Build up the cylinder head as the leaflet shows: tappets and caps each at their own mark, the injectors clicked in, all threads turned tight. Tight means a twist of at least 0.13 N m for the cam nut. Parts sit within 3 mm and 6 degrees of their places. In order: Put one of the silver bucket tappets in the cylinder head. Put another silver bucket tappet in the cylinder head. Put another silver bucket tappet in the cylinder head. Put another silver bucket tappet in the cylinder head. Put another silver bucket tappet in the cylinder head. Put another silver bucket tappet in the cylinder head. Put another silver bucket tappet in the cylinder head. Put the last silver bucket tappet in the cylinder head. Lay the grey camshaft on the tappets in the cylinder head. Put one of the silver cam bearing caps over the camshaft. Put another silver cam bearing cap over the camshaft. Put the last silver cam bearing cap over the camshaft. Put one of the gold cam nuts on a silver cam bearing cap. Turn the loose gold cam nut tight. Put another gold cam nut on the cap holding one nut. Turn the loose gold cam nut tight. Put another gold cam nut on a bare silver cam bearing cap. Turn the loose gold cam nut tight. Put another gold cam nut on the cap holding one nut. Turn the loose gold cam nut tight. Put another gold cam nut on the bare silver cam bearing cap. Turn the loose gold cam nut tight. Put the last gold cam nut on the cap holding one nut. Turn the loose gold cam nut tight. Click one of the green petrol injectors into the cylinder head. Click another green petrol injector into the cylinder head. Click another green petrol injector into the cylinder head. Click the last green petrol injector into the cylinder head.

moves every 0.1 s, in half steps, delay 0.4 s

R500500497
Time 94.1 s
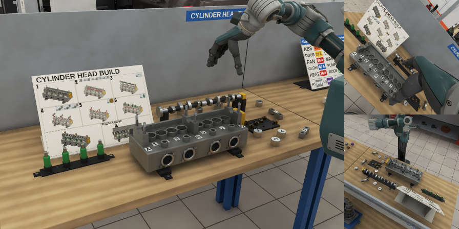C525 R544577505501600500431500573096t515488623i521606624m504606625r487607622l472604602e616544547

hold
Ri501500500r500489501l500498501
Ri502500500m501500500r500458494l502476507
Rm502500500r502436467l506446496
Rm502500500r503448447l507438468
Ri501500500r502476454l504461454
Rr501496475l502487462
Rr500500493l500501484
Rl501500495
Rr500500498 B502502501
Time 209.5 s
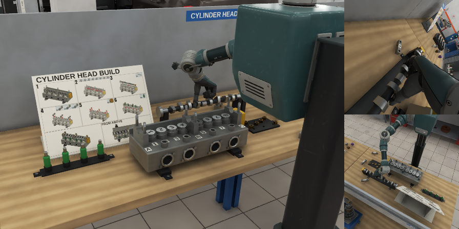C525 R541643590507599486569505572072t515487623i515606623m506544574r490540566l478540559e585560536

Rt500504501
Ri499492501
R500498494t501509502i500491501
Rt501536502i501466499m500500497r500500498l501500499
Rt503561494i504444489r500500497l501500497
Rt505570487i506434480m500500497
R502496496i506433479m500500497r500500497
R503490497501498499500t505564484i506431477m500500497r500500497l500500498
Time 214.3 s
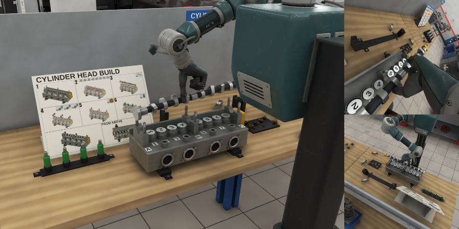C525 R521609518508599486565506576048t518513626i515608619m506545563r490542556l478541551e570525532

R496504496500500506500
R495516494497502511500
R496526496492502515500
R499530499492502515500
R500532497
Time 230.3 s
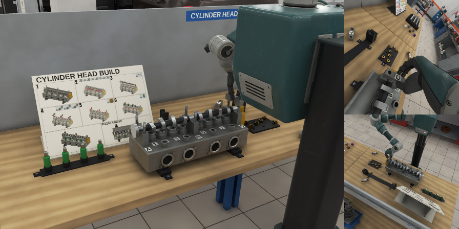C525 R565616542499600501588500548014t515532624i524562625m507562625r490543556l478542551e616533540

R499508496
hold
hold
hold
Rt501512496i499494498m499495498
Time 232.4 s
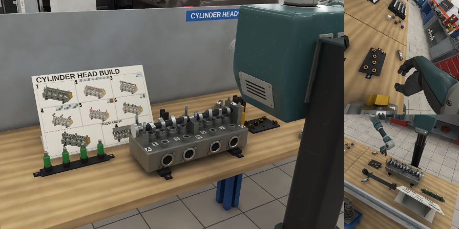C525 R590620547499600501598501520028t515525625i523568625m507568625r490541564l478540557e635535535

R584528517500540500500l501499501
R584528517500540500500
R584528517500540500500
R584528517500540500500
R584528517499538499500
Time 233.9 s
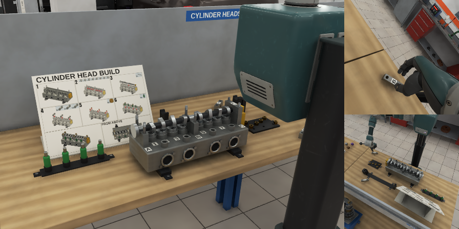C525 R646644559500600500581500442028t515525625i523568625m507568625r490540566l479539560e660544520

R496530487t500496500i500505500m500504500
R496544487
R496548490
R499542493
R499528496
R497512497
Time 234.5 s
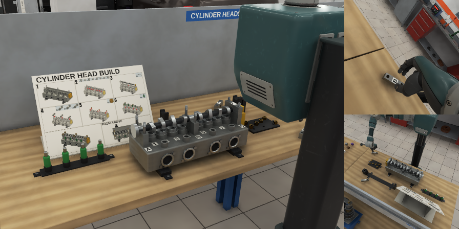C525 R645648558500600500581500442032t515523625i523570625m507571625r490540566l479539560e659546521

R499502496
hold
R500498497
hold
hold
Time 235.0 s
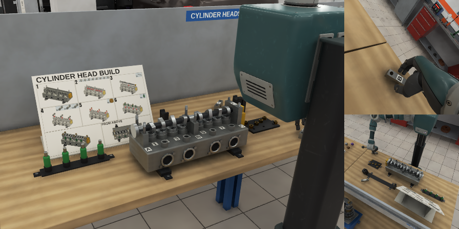C525 R645657557500600500582500442036t515521625i523573625m507572625r490540566l479539560e655550524

Rt500505500i500497500m500498500
Rt500507500i500495500m500495500
hold
Rt500505500i500495500m500495500
Rt500505500i500495500m500495500
Ri500495500m500495500
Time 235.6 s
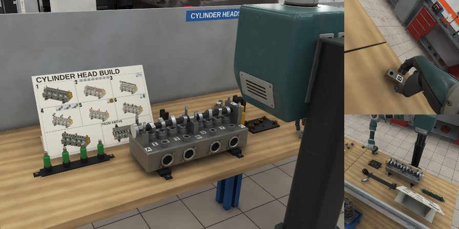C525 R645657557500600500582500442033t515523625i523572625m507572625r490540566l479539560e655550524

Rt500504500i500495500m500495500
Ri500495500m500495500
Rt500505498i500498499m499498499l500500499
Rt501514495i499495498m499495497r500501498l500500498
Rt502523492i499492497m499492496r500500497l501500497
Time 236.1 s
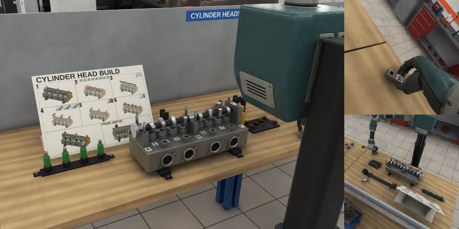C525 R645657557500600500582500442018t515531625i524564625m507564625r490540566l479539560e655550524

Rt502523492i498490497m500490496r500500497
R500496497i498489496r500500497l501501497
R500484497r500500497
R500466497m499489495r500500497l500500498
R499440496r500500497l500500498
R499420496
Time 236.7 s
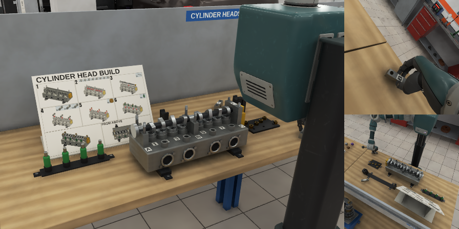C525 R645657557500600500582500442015t515533624i524563625m506563625r490540564l479539558e655550524

R499400496500498500500r500501497l500501498
R496390496500494500500
R483388491500486500500
R465392486501480499500r499501499l500501498
R440408480500474497500
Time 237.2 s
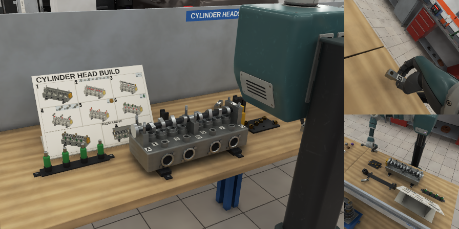C525 R645649557500600500582500442014t515533624i523563625m506563625r490540560l479539554e660546520

R417428473499472499500
R401452467499470499500r500501499l500501499e475488529
R392470464500470500500
R390482461500470500500
R390486461500472500500
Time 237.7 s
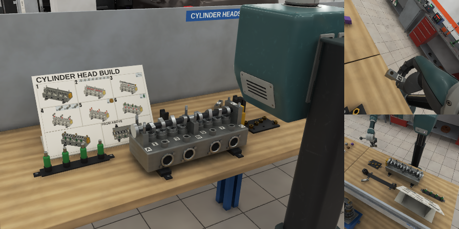C525 R639620555500600501588500453014t515533624i523563625m506563625r490541557l478541551e668540513

R390484461500472500500
R391484459500472500500
R390484461499470501500
R390484461499470501500
R391484462499470501500
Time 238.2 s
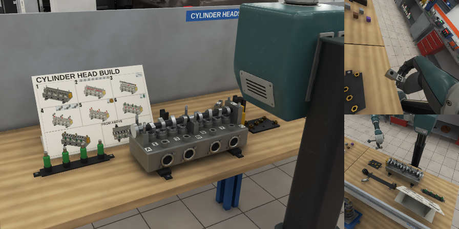C525 R612612547500600501597500477014t515533624i523563625m506563625r490542556l478542551e657538523

R391484462500470500500
R391484462500470500500
R390484461500472500500
R391484462500472500500
R390484461500470500500e356386498
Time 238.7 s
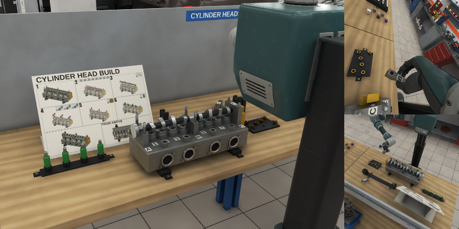C525 R585608538500600500600500503014t515533624i523563625m506563625r490542556l478542550e635538535

R391484462500470500500e346352479
R391478465501472501500e365394470
R391482459499474501500e392468472
R397486462499478501500e402488471
R405496468500484500500e408494468
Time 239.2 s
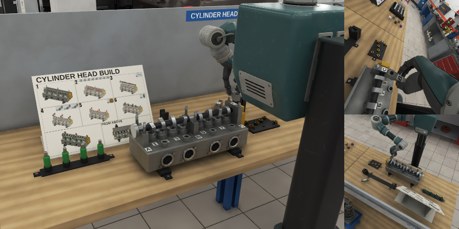C525 R557606529500600499596500529014t515533624i523563625m506563625r490542556l478542550e605533541

R416508472501490501500
R444528478
R473540489
R494538497
R500526497
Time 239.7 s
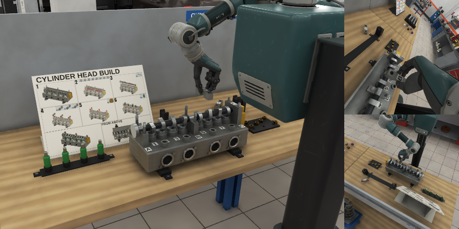C525 R532602522500600500588500547014t515533624i523563625m506563625r490542556l478542550e575518533

R500512497
R500504497500500500500
hold
R500498497
hold
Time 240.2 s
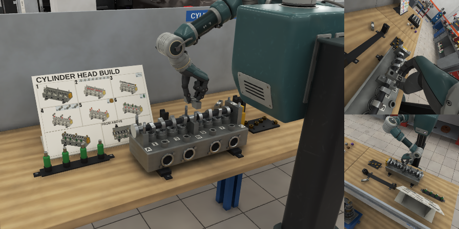C525 R523610519500600500587500549014t515533624i523563625m506563625r490542556l478542550e567524531

R499502499
R494510503501500501500
R493520504
R496524501501498501500
R499526499
R500524497
R500524497
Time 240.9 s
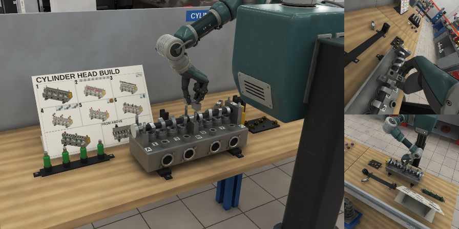C525 R522611519500600501587500549014t515533624i523563625m506563625r490542556l478542550e566525531

R500526497
R499524496
R497518497
R499512499
hold
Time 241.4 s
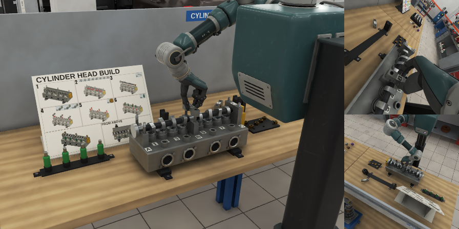C525 R522618520499600501587500550014t515533624i523563625m506563625r490542556l478542550e565529531

R500500497
hold
hold
Rt501511497i500494499m500495498
R500496497t500501500i500499500m500499500
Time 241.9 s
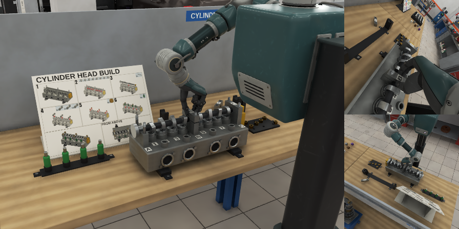C525 R522622520499600501587500550014t515533624i523563625m506563625r490542556l478542550e564532531

Rt500499500i500501500m500501500
R500494497t500499500i499502500m500502500
R500486497t500499500i500502500m500502500
R500474497t500498500i500503500m500503500
R499464496t500495500i500503500m500503500r500500503l500498504
R499456496i500502500r500499504l500499503
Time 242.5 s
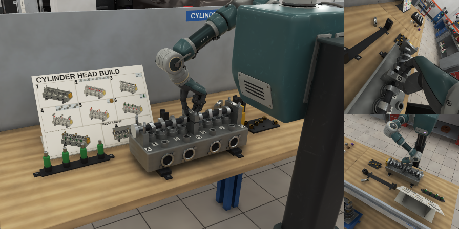C525 R522622520499600501587500550018t515531625i523564625m507564625r490542556l478542550e564531531

R500450497r500498507l501498506
R500450497i501501500m500501500l501499503
R500460497r500500504l500500502
R500474497r500500502l500500502
Rr500500502
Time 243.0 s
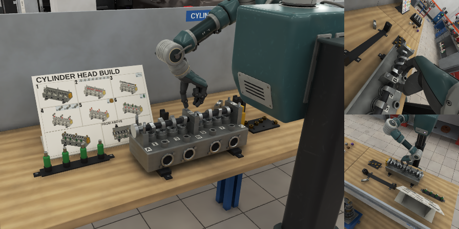C525 R522614520499600501587500550026t515527624i523567625m507567625r490541559l478541553e566527531

R499496496r500500502
Rl500500502
Rr500500501
hold
hold
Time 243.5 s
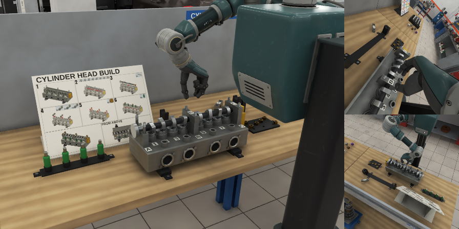C525 R522607520499600501587500550027t515526624i524568625m507568625r490540565l478540558e568522531

Rl501499500
R499502499
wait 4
B503496500
B506488500
B511478500
B515469500
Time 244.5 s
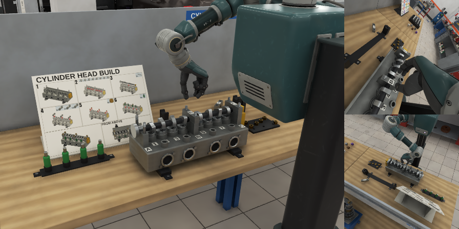C525 R522607520499600501587500550027t515526624i524568625m507568625r490540566l479539559e567522531

B520461500
B523455500
B525450500
B527446500
B529443500
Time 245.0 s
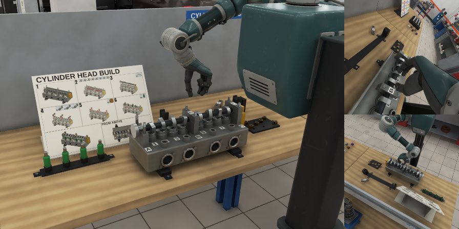C525 R527607528499600501587500550027t515526624i524568625m507568625r490540566l479539559e572522538

B529442500
B529442500
B528444500
R500498494 B527447500
B524452500
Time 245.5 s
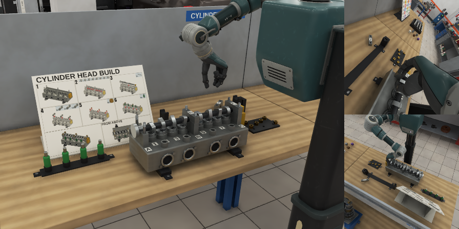C525 R544607553499600501587500550027t515526624i524568625m507568625r490540566l479539559e588522561

B521457500
B518464500
B514472500
B510481500
B505491500
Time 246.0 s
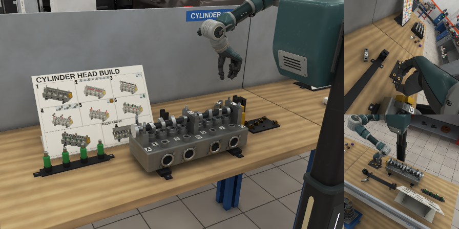C525 R562607578499600501587501550027t515526624i524568625m507568625r490540566l479539559e606522587

hold
hold
hold
hold
hold
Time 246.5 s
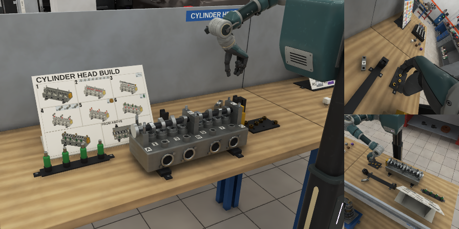C525 R569607588499600501587501550027t515526624i524568625m507568625r490540566l479539559e614522599

hold
hold
hold
R497488500
R491480508500498500500
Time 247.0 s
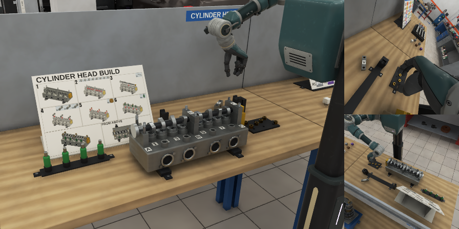C525 R568607587499600501587500550027t515526624i524568625m507568625r490540566l479539559e614522598

R478494523500484500500
R468518536499468499500
R463534540497448497500
R465536538497434497500
R468536536499428496500
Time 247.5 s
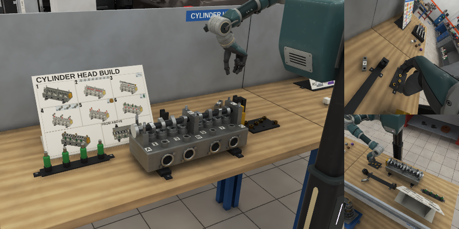C525 R567604589499600501586501551027t515526624i524568625m507568625r490540566l479539559e615521598

R470536536499428496500e514526512
R476538539500426497500e532542522
R480538540500426497500e544548527
R487538542502426496500e553550527
R493540542502428496500e556540525
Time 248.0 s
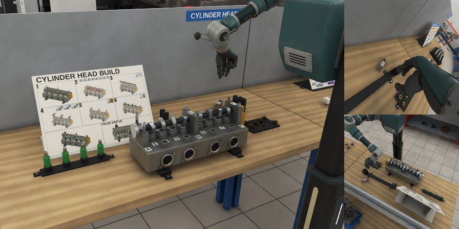C525 R559613599503600498551500586027t515526624i524568625m507568625r490540566l479539559e613523598

R500540541502428496500e554522520
R506538541503426497500e553502516
R513538540503426497500e558500515
R518536540503426497500
R521536538503428497500e567518514
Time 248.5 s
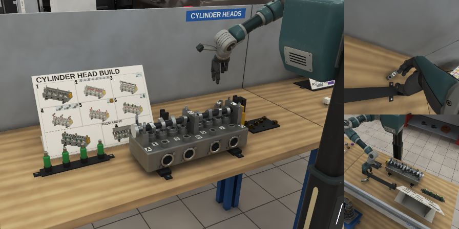C525 R556622609507600500496500600027t515526624i524568625m507568625r490540566l479539559e624534604

R524534538506428497500e579538514
R527538541506430497500
R527540543504436499500e573556503
R521542535503456500500e557558499
R518544525503476500500e526548498
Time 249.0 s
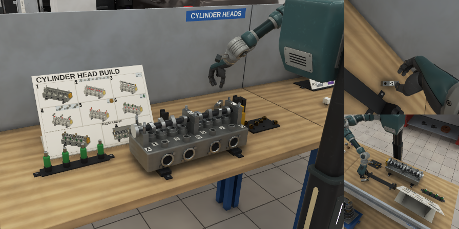C525 R560633621509599508433501574027t515526624i524568625m507568625r490540566l479539559e638535608

R507534510
R501524501
hold
R500504497
hold
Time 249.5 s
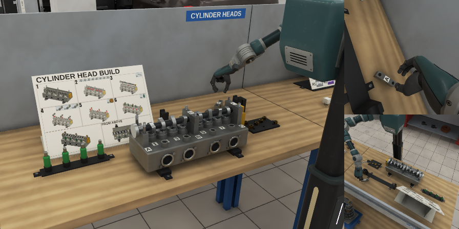C525 R565643630507599514409500542027t515526624i524568625m507568625r490540566l479539559e652546608

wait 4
R500498494
hold
hold
hold
R501508499t500495500i500505500m500505500
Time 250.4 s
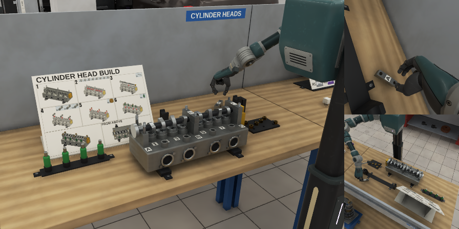C525 R565646630506599514409500542027t515526624i524568625m507568625r490540566l479539559e651549608

R501520499
R501536499500498500500i500504500
R501542499
R501544499
R501536499
R500526497
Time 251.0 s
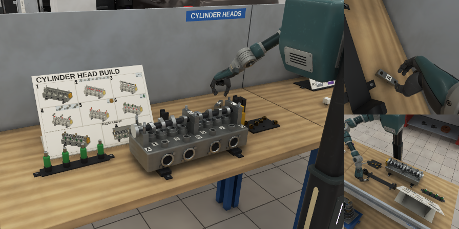C525 R566647630507599514409500542034t514523624i524572625m507572625r490540566l479539559e652550608

R500516497
R497508497
hold
R500500497
hold
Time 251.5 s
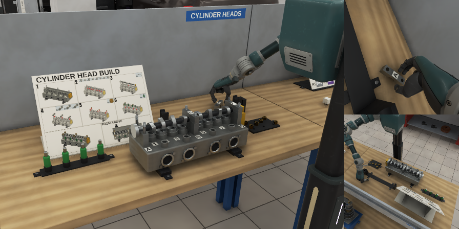C525 R566657630506599514409500541037t514521624i524573625m507573625r490540566l479539559e650557607

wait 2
Rt501504500i500497500m500497500
Rt501506500i500495500m500495500
Ri500495500
Rt500505500i500494500m500495500
Rt500504500i500495500m500495500
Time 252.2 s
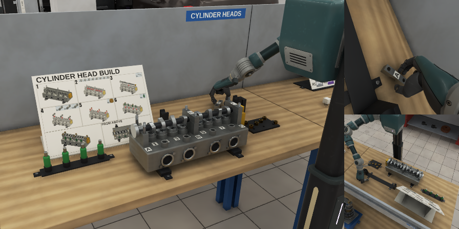C525 R566658630506599514409500541037t514521624i524573625m507573625r490540566l479539559e650558607

Rt500504500i500494500m500495500
Rt500504500i500494500m500495500
Rt500504500i500494500m500495500
Rt500499500i499500500m500495500
Rt500502499i499497499m500499500
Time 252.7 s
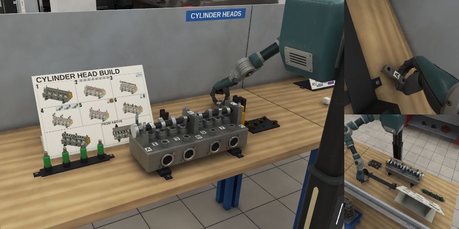C525 R566658630506599514409500541021t515529624i524565626m507565625r490540566l479539559e650558607

Rt501511497i499494498m499497498r500500499l500501499
Rt502520494i499490497m499494497r500500497l500500498
R500496497t502525491i498487496m499490495l501500497
R500486497r500500497l501500497
R500474497r500500497
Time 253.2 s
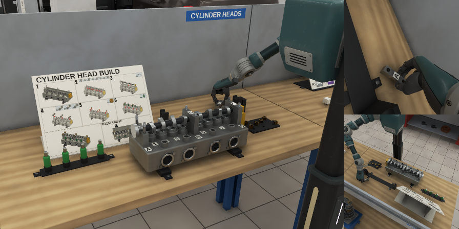C525 R566658630506599514409500541017t515529625i524562626m507561626r490540566l479539559e650558607

R499460496t503522492r500500497l500500498
R499448496i498487495r500500497l500500498
R497428497
R499410499r500501497l500501498
R500402497
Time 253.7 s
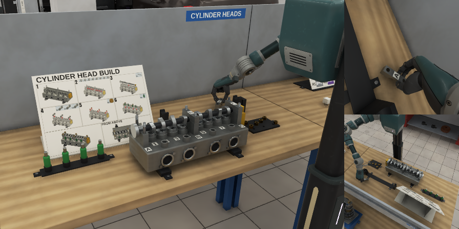C525 R566655630506599514409500541014t515532624i524561626m506561625r490540562l479539556e650557607

R500408494
R500424494r499501498l500501498
R499438496e501448499
R499456496
R497470497r500502499l500501499
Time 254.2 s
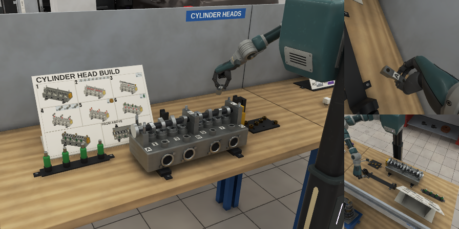C525 R566638630506599514409500541014t515532624i524561626m506561625r490541558l479540553e654543609

hold
R500496497
R500498497
hold
hold
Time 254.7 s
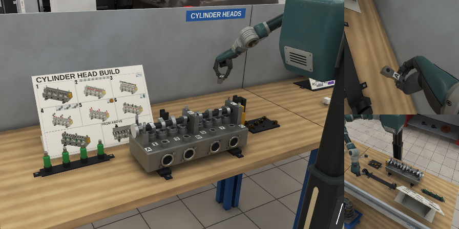C525 R566623630506599514409500541014t515532624i524561626m506561625r490542556l478541551e656532608

B499502500
B497508500
B493516500
B490525500
B486534500
B483542501
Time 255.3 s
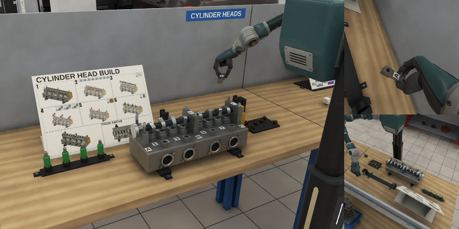C525 R566623630506599514409500541014t515532624i524561626m506561625r490543556l478542550e656531608

B480548501
B478554501
B476559500
B474564500
B473566500
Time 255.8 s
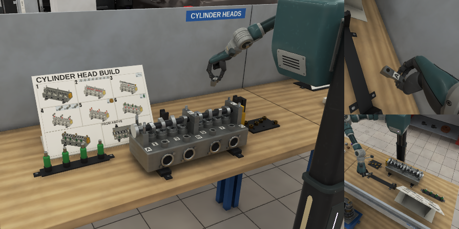C525 R555623617506599514409500541014t515532624i524561626m506561625r490543556l478542550e646531597

B472569501
B471569501
B471570501
B472568500
B473566500
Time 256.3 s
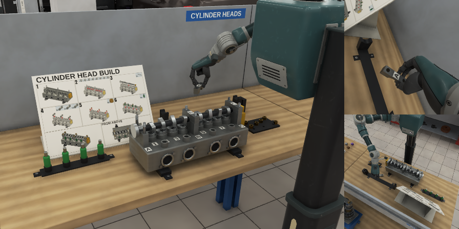C525 R536623594506599514409500541014t515532624i524561626m506561625r490543556l478542550e626531572

B475562500
B476558501
B479552500
B481546500
B484538500
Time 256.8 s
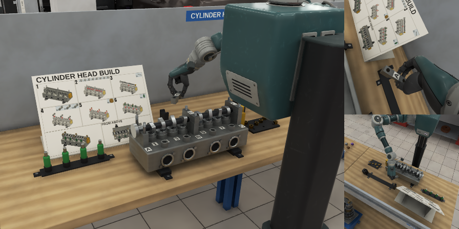C525 R510623561506599514409500541014t515532624i524561626m506561625r490543556l478542550e602532543

B487531501
B491522501
B495514500
hold
hold
